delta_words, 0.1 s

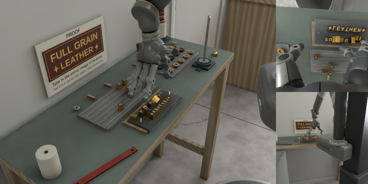R 54 569 879, 12 99 -7, -57 1 -82, 119, tips 0 -73 176, 30 123 158, 0 70 178, -30 125 157. Base. Camera 631, -2 57 82, 100 3 0

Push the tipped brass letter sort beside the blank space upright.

R right 4 down 10 away 10 tipnear 5 tipright 8 open 1t500499500i500502498m500500500r500499500 B500500500
